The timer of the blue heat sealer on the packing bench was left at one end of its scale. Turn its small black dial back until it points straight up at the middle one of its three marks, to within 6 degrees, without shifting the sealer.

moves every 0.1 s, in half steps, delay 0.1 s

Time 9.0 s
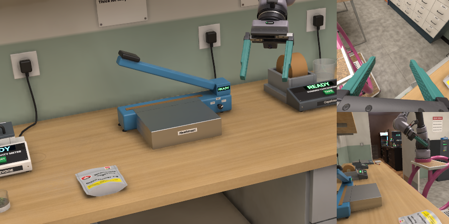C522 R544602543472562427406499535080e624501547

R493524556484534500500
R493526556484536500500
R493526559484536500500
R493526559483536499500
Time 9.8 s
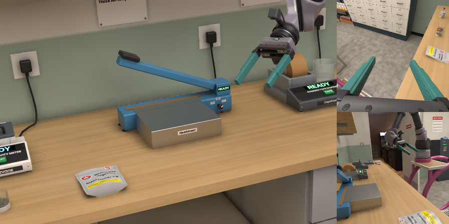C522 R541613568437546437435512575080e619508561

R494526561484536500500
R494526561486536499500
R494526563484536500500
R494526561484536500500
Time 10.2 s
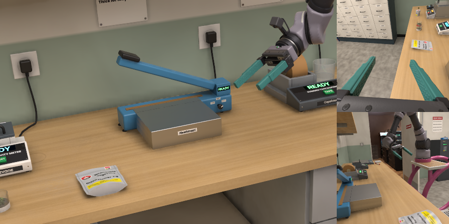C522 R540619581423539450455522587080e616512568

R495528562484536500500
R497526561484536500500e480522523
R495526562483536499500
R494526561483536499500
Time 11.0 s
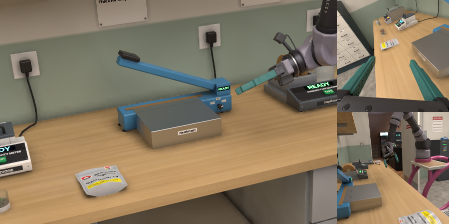C522 R538631607406532486501543590080e609521579

R500528564484536500460
R500526564484536500460
R500528564484538500500
R500528564484538500460
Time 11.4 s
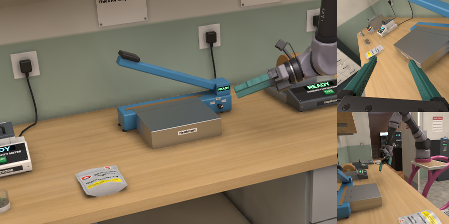C522 R538637621405532506523553581044e605526582

R501530562485536497487
R501528562485536497500
R500528561484536500500
R501528562484536500500
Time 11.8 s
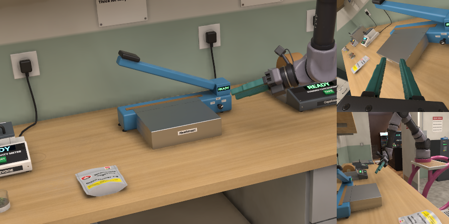C522 R538644634410534526543562566031e601531584

R504530563484536500500
R504530563484536500500
R503530561485536497500e472520495
R503530561485536497500
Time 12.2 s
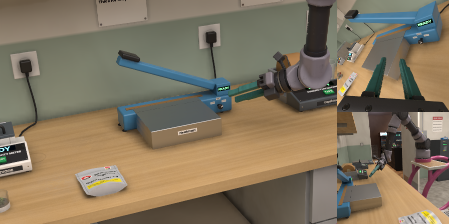C522 R539651648419538543557568546031e596536585

R503526556486534499500
R505524549487530500500
R503516537489524499500
R504512529493518498500
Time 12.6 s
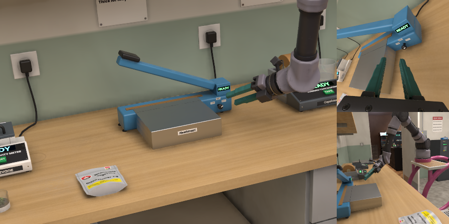C522 R539656658429543555564572526031e593539585

R503506516496512498500
hold
R500498500
hold
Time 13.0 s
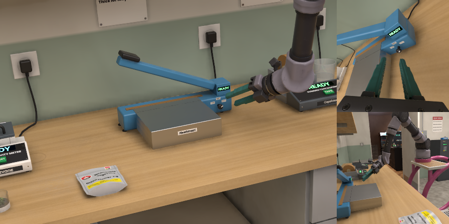C522 R539657661432545558566572521031e592540585

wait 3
R503494497
hold
hold
R500498497
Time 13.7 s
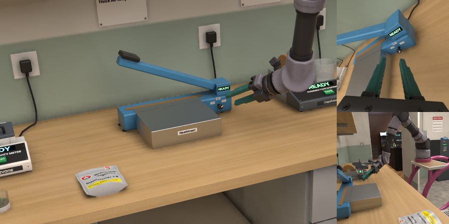C522 R539657661432545558566572522031e593539585

hold
R498500501
R494508511501500502500
R488518523503500500500
R480528535503500500500
R477534541503500500500
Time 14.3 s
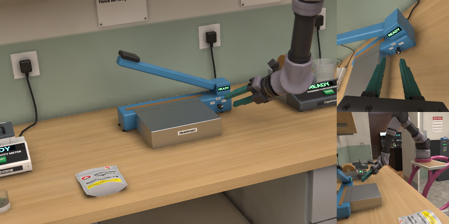C522 R538660664432544559566572522031e591544587

R476530537
R477522528
R480514520
R486510515
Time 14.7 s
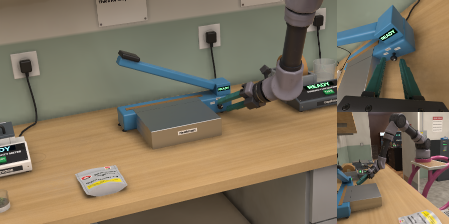C522 R533666671432544559566572523031e589552592

R491506508
R494502505
R497500503
R500498500
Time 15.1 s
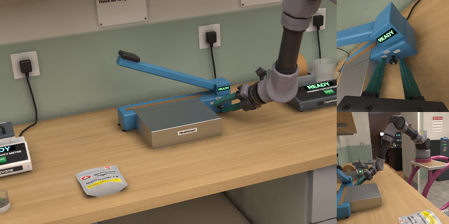C522 R531668674432544559566572523031e588554592

hold
R500498497501500502483
hold
hold
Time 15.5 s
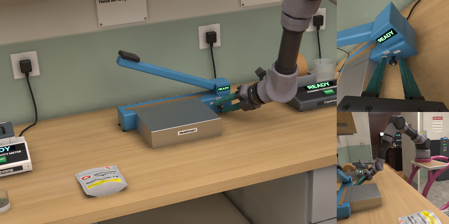C522 R531668674432543559566572523031e588554593

hold
hold
hold
R502496499500500497500
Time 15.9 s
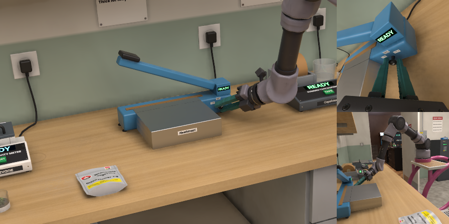C522 R531668674432543559566572523018e588554593

R502496499503500492495
R502496499505500485500
R502496499509500477500
R502496499511500470500
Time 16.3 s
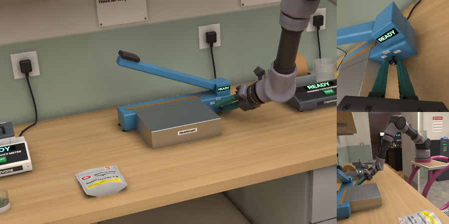C522 R531668674435547560571566525018e586553589

R502498499512502465500e459494443
R502498499512502465500e448504434
R502498499511500467500e443514428
R503498497511500467500e443522425
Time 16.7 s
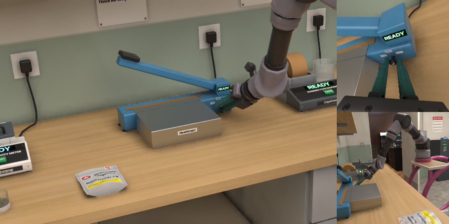C522 R531668674450557566586542529018e576553576

R503498497512500465500e445530424
R503498497512500465500e445536424
R503498497511500467500e451542428
R503498497512500465500e457544434
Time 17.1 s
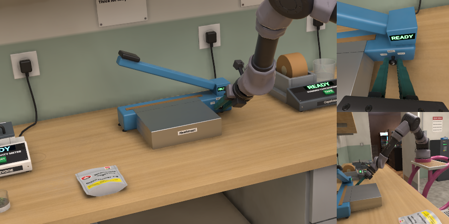C522 R531668674464562570593520531018e565560561

R502498499512500465500e462544440
R502498499511500467500e468544448
R502498499511500467500e472542455
R502498499511500467500e479540463
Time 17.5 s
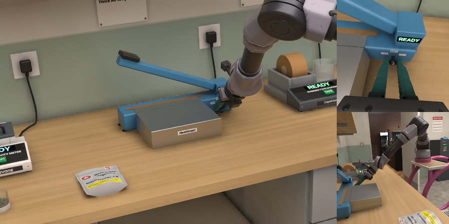C522 R532668674480563575595494530018e558569550

R502496499509500474500
R502496499507498481500
hold
hold
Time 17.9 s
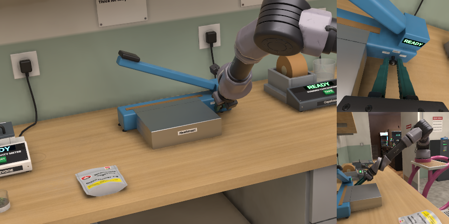C522 R532668674491561579592475529018e556574546

R500496497500498500513
hold
hold
hold
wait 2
